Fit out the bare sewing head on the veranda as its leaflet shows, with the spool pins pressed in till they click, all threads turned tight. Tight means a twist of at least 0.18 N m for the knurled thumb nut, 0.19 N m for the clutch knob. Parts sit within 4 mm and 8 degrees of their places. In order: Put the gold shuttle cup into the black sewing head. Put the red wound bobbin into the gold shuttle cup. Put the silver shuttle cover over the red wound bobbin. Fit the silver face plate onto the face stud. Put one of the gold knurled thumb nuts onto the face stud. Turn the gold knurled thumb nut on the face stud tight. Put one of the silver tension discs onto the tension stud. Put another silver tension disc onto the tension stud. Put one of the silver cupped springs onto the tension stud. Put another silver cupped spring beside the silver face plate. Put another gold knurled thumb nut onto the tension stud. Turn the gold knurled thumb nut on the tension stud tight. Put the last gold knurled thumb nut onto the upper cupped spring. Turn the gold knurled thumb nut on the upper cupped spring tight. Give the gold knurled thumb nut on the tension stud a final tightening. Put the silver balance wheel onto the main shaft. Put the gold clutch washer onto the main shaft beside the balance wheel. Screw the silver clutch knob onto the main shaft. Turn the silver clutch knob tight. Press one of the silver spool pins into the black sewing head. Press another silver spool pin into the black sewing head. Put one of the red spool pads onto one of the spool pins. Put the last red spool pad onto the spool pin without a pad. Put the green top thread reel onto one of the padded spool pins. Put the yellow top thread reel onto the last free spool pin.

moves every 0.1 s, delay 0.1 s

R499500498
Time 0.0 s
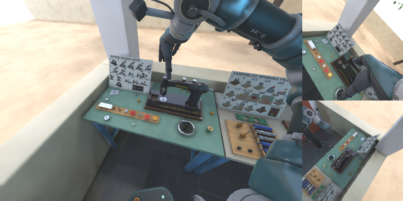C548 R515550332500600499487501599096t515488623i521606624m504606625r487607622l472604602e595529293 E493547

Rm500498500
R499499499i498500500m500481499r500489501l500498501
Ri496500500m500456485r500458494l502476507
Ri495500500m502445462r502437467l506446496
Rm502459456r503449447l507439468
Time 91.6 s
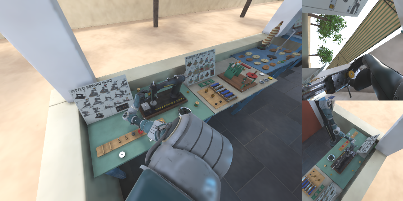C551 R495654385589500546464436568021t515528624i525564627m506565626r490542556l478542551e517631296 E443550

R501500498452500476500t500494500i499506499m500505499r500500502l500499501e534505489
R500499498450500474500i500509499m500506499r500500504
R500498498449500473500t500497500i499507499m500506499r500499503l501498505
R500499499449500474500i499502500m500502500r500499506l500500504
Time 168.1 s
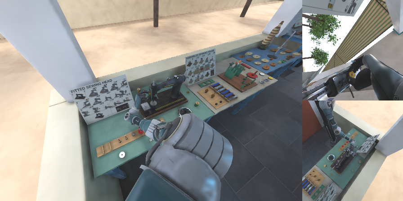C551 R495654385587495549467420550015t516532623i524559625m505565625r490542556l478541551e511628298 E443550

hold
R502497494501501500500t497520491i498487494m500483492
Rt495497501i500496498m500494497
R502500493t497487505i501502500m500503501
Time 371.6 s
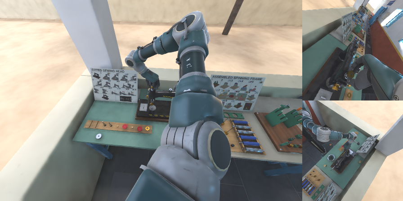C551 R506624378501600499598499479017t515529624i523562625m505561625r490543556l478542551e535533341 E443550

R499498500501497501500t502515496i499492498m500494498
R499497499501494501500t501504499i500498499m500498499
R499498499500485500500t500499500i500501500m500501500
R500498500500474500500t500499500i500501500
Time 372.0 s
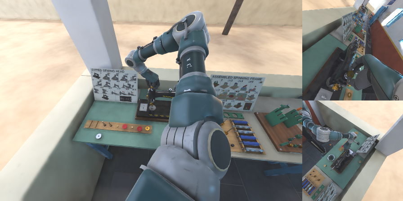C551 R506624378501600500599499485019t515529624i524563626m505562625r490543556l478542551e536532340 E443550

R500498499500460500500t500498500i500501500m500502500
R500498499500450500500t500498500i500502500
R500499498500449500500t500494500i500506500m500507500r500499502l500499501
R500500498500454500500i500506500r500499504l500499504e540508489
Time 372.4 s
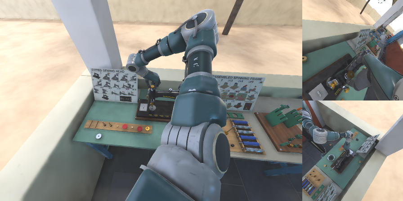C551 R506624379501600499590499544024t515526624i524566626m505564626r490543556l478542551e548532337 E443550

R499500498500457500500t500497500m501506500l500499503e537504487
R498500498500457500500m501502500r500499506l501499505e526491486
R498500497500457500500t500501500
R500499498501454500500r500499505l500500503e510462481
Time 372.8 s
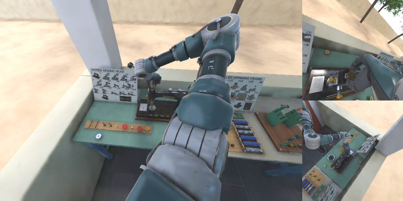C551 R504624378501600499546501589034t515522624i524571626m506571626r490541562l478540556e559529332 E443550

R501499498500449501500r500500502l500500502
R502498498500445500500r500500502e503465481
R502498499500443500500
R502499499500443500500l501500501
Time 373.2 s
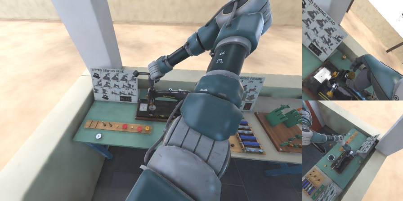C551 R504624378501600500473501596033t515523624i524571626m506571626r490540565l478540558e561515325 E443550

R501499500500443501500
R501499500500443501500
R501499500500443500500l500499501e483509514
R500498500499442500500
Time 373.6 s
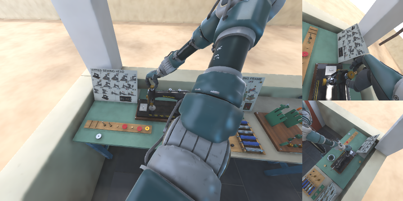C551 R505624378501600500416500554033t515523624i524571626m506571626r490540566l479540559e556512325 E443550

R501499500499442500500
R501499500499443500500
R500500499500443500500
R500499499500443500500e475533522
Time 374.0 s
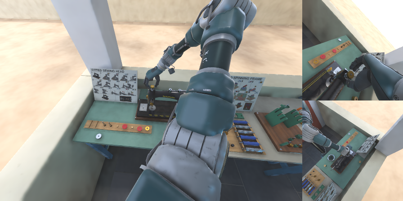C551 R505624378501600500407501464033t515523624i524571626m506571626r490540566l479539560e549523334 E443550

R500499499499443500500
R499499499499443499500
R499500498500443499500
R499500497500443500500
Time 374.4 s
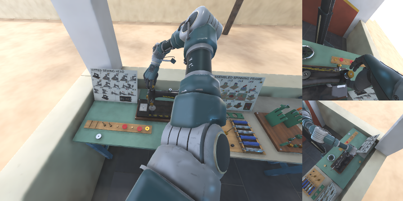C551 R506624378501600500454501411033t515523624i524571626m506571626r490540566l479539560e538530339 E443550

R499501497499443500500
R500501498499457500500
R500500498500480500500
R500499498500495500500
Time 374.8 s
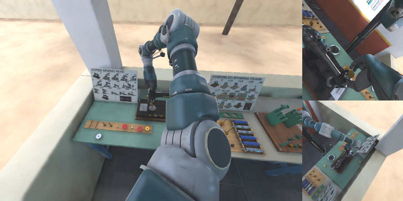C551 R506624378501600500531499405033t515523624i524571626m506571626r490540566l479539560e524531341 E443550

hold
Ri500498500m500499500
R500499499499501499500t500505500i500494500m500494500
R501500499496501498500i500494500
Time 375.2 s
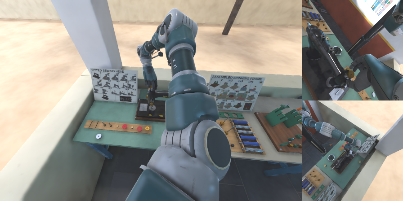C551 R506624378501600499532499405032t515523624i524570626m506570626r490540566l479539560e523531341 E443550

R501500499496510499500i500493500m500494500
R501500498498525500500t500504500i500493500m500494500
R502499498500538500500t499504500i500498499m500494499
R501499498500546500500t499500500i500497499m500498499
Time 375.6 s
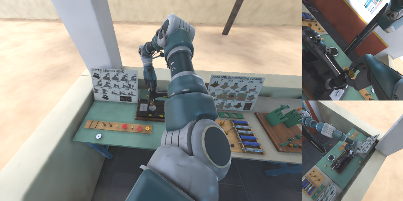C551 R507624378502600495516495401021t515528624i524564626m506564626r490540566l479539560e524534342 E443550

R501499498501550500500t501512496i499492497m500493496r500500499l500500499
R501499498501551501500t504524491i498486495m500488494r500500497l501500497e543494492
R500499497501551501500t505531487i497482493m499483492
R500499497500551500500i496483494r500500497l501501497
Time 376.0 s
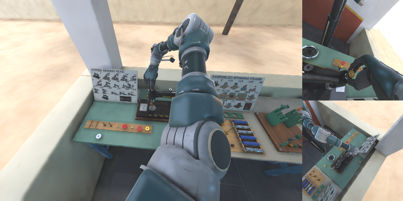C551 R506625378498600496450495413017t515530624i525562625m506563625r490540565l479539559e539533340 E443550

R499499497500551501500i496483494r500500497l501501497e533480483
R498499497501551501500
R498498497501551500500m500486494r500500497l500500498
R498498497501550500500
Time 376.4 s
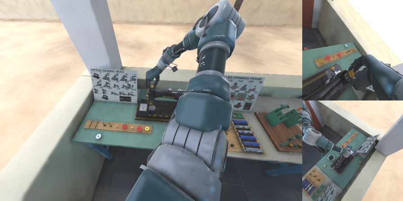C551 R505625378496600498405495469016t515530624i524561625m505561625r490540561l479540555e552524333 E443550

R499499498501550500500t504531487r500501497l500500498
R499498498501550500500
R499498498500538500500
R499499498500518500500r499501498l500501499
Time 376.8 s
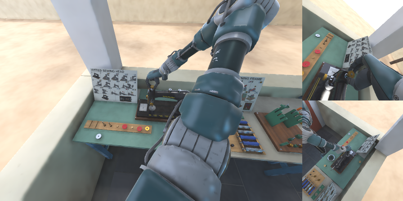C551 R505625378496600502409496541016t515530624i525561625m506561625r490541558l479540553e560515325 E443550

hold
hold
R498498499501520500500t506531487m499485493r500501499l500501499
R498499498501539500500
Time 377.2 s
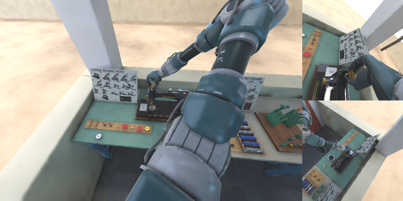C551 R505625378497600502418496557016t514530624i525561625m506561625r490542556l478541552e563516323 E443550

R499498498501531500500
R499498498500512500500
hold
hold
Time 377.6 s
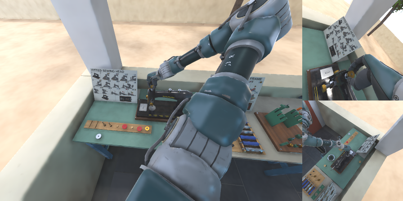C551 R504625378498600503442496582016t515530624i524561625m505561625r490542556l478542551e568520322 E443550

R498499499501521500500
R498499499501539500500e507525507
R498498498501532500500
hold
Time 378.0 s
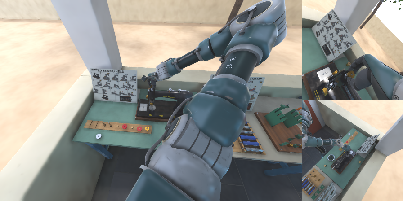C551 R504625378499600504466496594016t516530624i524561625m505561625r490542556l478542551e570524323 E443550

hold
R499498498500500500500
hold
hold
R498499499500521500500
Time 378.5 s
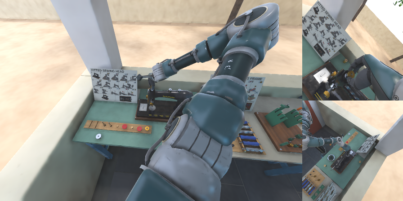C551 R504625378500600504477496597016t515530624i524561625m505561625r490542556l478542551e570526324 E443550

R498499499500539500500
R499499499500532500500
hold
hold
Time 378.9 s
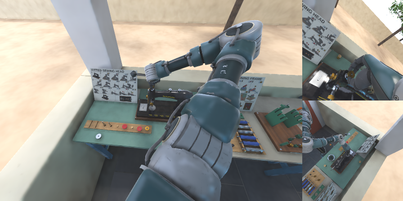C551 R504625378502600504513496599016t515530624i524561625m504561625r490542556l478542551e569536328 E443550

hold
R498499500501522500500
R498499500501539500500
R499499499500532500500
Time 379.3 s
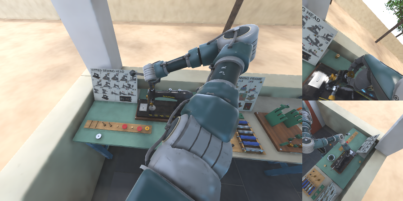C551 R504625378502600504526495597016t516530624i524561625m505561625r490542556l478542551e568541330 E443550

hold
hold
hold
R499499500501521500500
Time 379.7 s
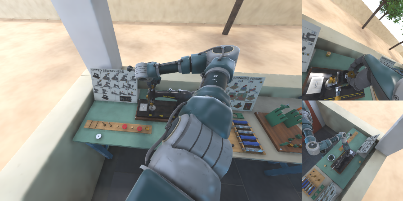C551 R504625378504600503551495586016t515530624i524561625m504561625r490542556l478542551e566552332 E443550

R499499500501539500500
R499499499500532500500
hold
hold
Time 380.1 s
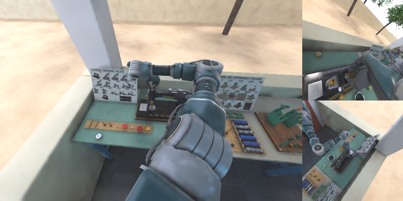C551 R504625378505600502578495562016t514530624i524561625m504562625r490542556l478542551e560568334 E443550

hold
R499498499500507500500
R499498500500514500500e490509503
R499498500500517500500e487499506
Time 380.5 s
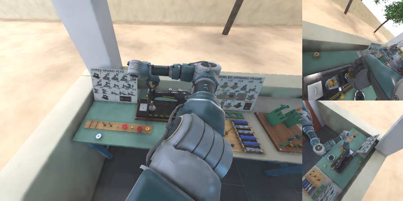C551 R504625378505600502581495558016t515530624i525561625m505562625r490542556l478542551e558570335 E443550

R499498499501517500500e487487508
R499498499501517500500e488483508
R500498499500517500500e487482508
R500498499500513500500
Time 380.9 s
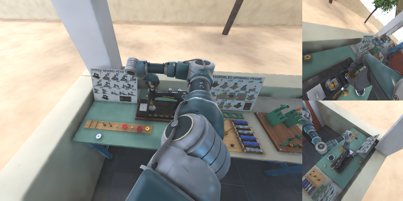C551 R503625378506600501594494535016t513531624i525561625m504562626r490542556l478542551e552565338 E443550

R500498499
Ri496483493m501483491r500501500
hold
hold
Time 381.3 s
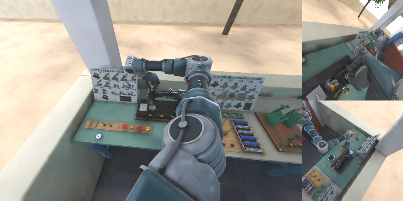C551 R503625378506600501596494527016t513531624i524561625m506563626r490543556l478542551e551565339 E443550

R500499499500508500500e495491503
R500499499500517500500e490485505
R500498499500523501500t508530487m499484492e486486506
R500498499501525500500e486489505
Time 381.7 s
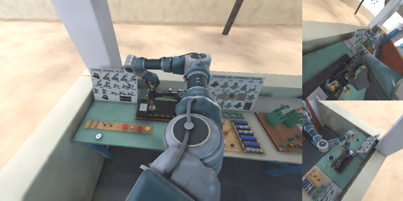C551 R504625378507600500599493512016t512531623i524561625m507563626r490543556l478542551e547560340 E443550

R500498499501521500500e488492504
R500498498500512500500
R500498498t511530487m499482491
hold
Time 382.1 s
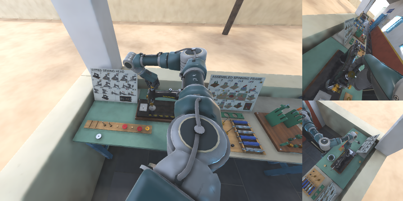C551 R504624378507600499599493489016t511531623i524561625m506564626r490543556l478542551e544558341 E443550

hold
R500497498t507517495i498491497m499490496
R500496497500499500500t500502500i500499500m500499500
R500496497500493500500t499499500i500501500m500501500
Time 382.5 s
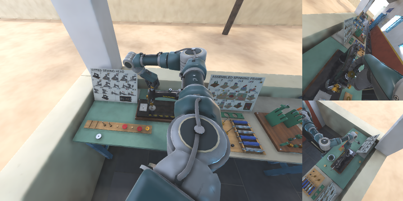C551 R504624378507600499599493489017t512530624i524561626m506564626r490543556l478542551e544558341 E443550

R500496497500483500500t500499500i500501500m500501500e509495498
R500497497500466501500t500499499i499501499m500502499e518494495
R500499498500450501500t500498499i499502499m500502499
R501500498500443500500t501493500i499508499m500507499r500499502l500499501
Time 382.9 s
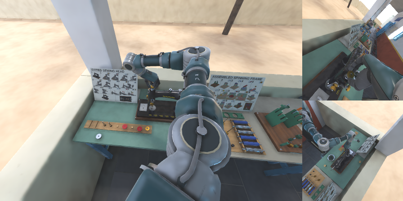C551 R504623378506600500599494515021t512529624i524564626m506566626r490543556l478542551e549557340 E443550

R501500498500441500500t502493501i500509500m500507500r500500504l501498505
R501500498500441500500t503495501i500506500m500504500r500499504l500499504
R501499498500441500500r500497504l500499503
R501499498500441500500i500499500m500499500r500497504l500500502e550495465
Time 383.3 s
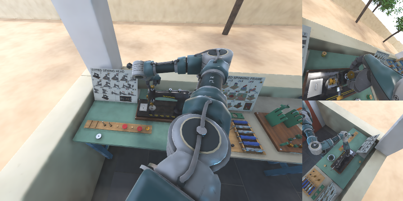C551 R503624378504600504546495589036t514522624i524573625m506573625r490542560l478540555e571555330 E443550

R501499498500442501500r500499505
R501500498500446501500l501500502e537496467
R502500498500450501500r500500502
R501499499500457502500r500500501l500500502e512478485
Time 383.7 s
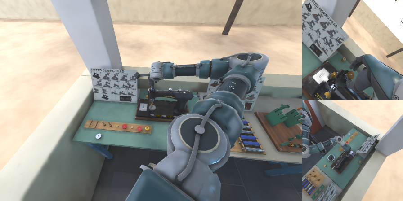C551 R503623378501600504476496597036t514521624i524572625m506572625r490540565l478540557e583553319 E443550

R501499500500466502500e502472495
R500499500500473501500e496475501
R500499501500476501500e493482504
R500499501500476501500l501499501
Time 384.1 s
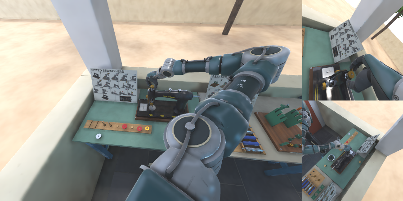C551 R503624378498600503431496572036t514521624i524572625m506572625r490540566l478540559e586545316 E443550

R501500500500475500500
R500499499500474500500
R499499498500472500500
R499499498500472501500
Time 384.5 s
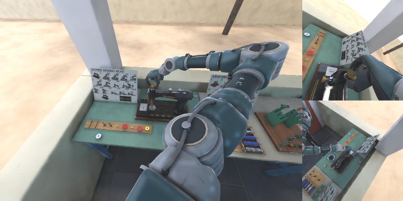C551 R504624378497600502408496539036t514521624i524572625m506572625r490540566l479539560e584546318 E443550

R499499498500467500500
R500499499500458500500
R499499499500449500500
R499501500500444500500
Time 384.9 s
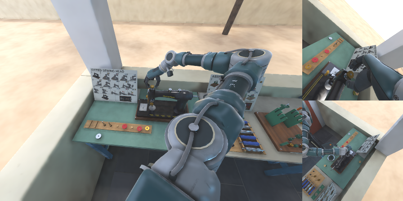C551 R504623378496600500400496496036t514521624i524572625m506572625r490540566l479539560e580551322 E443550

R499502500500448500500
R499501499499468499500
hold
hold
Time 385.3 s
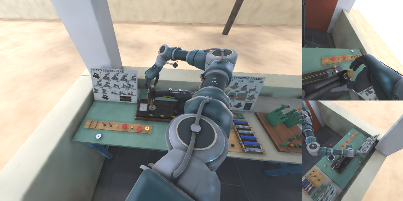C551 R504624378496600497424495436036t514521624i524572625m506572625r490540566l479539560e566555332 E443550

hold
hold
R499500499500500500500
R499501499
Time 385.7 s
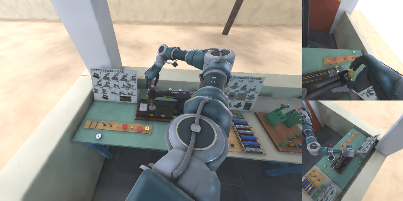C551 R504624378497600497424496435036t514521624i524572625m506572625r490540566l479539560e565556333 E443550

R500501499
hold
hold
Rm500499500
R501500497500503500500t501504500i500496500m500495500
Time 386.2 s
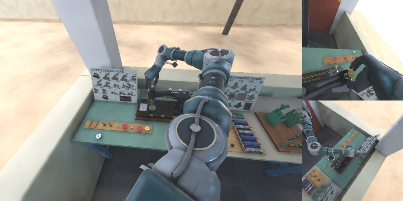C551 R504624378497600496425495435035t514521624i524572625m506572625r490540566l479539560e565556333 E443550

R501500497500515500500m500495500
R501499497501531500500t500504500i500496500m500495500
R501499497501545500500t500504500i500496500m500495500
R500499497500549501500i500496500m500495500
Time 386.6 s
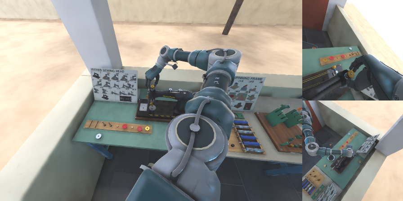C551 R504625378497600497412496452027t515525624i524568625m506567625r490540566l479539560e570554329 E443550

R500498497500534501500t500503500i500495500m500495500
R499498498t500504500i500495500m500494500
Rt500499500i500495500m500499499
Rt501506499i499498499m500495498
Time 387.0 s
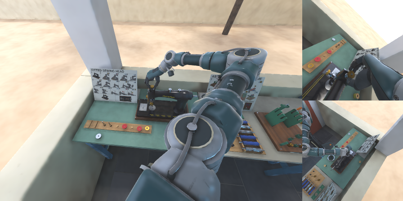C551 R504625378496600499400496498021t515527624i524563626m507563626r490540566l479539560e579550323 E443550

R500499499t501511498i499497499m500495498r500500499l500500499
R500498499t500504499i500500499m500499500
R500497500500499500500t500499500i500501500m500501501r500500501l500500501
R499497500500493500500t500498500i500502500m500502500r500500501l500500501
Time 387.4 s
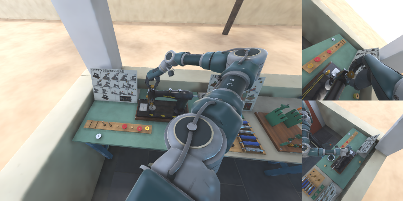C551 R504624378496600499400496497020t515527625i524563625m507563626r490540565l479539559e579550323 E443550

R499497499500484500500t500497500i500502500m500502500
R500499499500474500500t500497500i500502500m500503500
R500500499500466500500t500494500i500507500m500507500
R499501499500462500500i500507500m500508499
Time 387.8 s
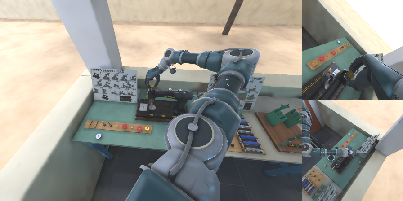C551 R504624378496600498403496476025t515525625i524565625m507565626r490540566l479539560e576552326 E443550

R499502498500464500500t500498500
R500501498500477500500m500502499
Rt500501500
hold
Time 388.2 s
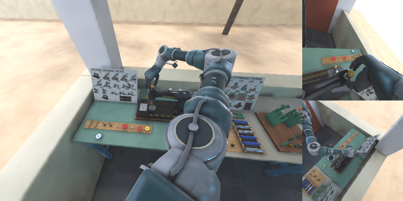C551 R504624378496600496425495435036t515521625i524572625m507572625r490540566l479539560e565556333 E443550

hold
hold
hold
R500500498t500506500i500495500m500495500
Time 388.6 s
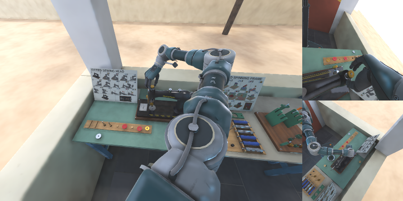C551 R504624378497600496424495435036t515521625i524572625m507572625r490540566l479539560e565556333 E443550

R501500497500502500500
R501499497500515500500i500495500m500495500
R500499497500531500500t500505500i500495500m500495500
R501499497501545500500t500500499i500495500m500495500e535490476
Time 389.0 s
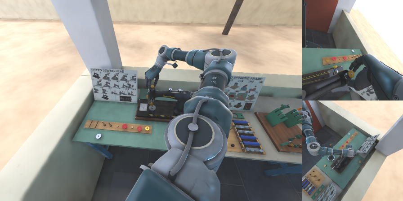C551 R504625378497600497419495441026t515526625i524567625m507567625r490540566l479539560e567555332 E443550

R501499497501549500500t500499500i500495500m500495500
R500498497500534501500t501499500i500499500m500495500
R499498498500514501500t501506499i499497499m499497499
Rt502519495i498491497m499491496r500500498l500501498
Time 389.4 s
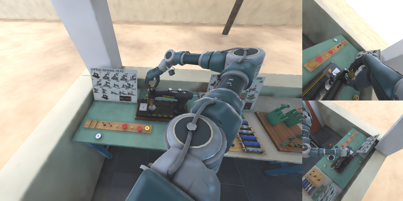C551 R503624378496600499400496495022t515526624i524563626m507564626r490540566l479539560e579550323 E443550

Rt503530489i498486495m499487493r500500497l501500497
Rt502522493i499490497m500491496r500500498l501500498
R499498499t501506498i499497499m500497499r500500501l500500501
R499496500500499500500t500497500i499501500m500501500r500500502l500500502
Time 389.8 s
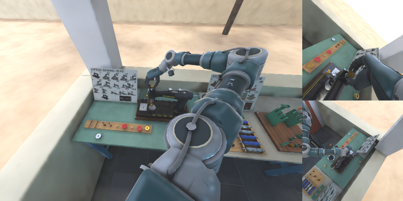C551 R504624378495600500400495497017t515529624i524561625m507562625r490540564l479539557e580550322 E443550

R499496500500493500500t500497500i499502500m500502500r500500502
R500497500500484500500t500497500i500503500m500503500l500500501
R500499499500474500500t500497500i500503500m500503500
R500500499500466500500t500494500i500507500m500507500
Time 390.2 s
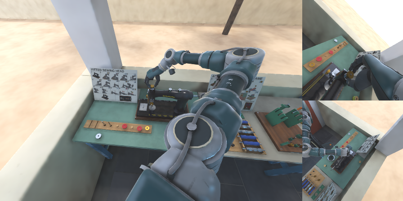C551 R504623378496600499401496487023t515526624i524564625m507564625r490540566l479539559e578551324 E443550

R499501499500462500500t500496500i500507500m500507500
R499502498500464500500t500499500i500505500
R500501498500477500500
hold
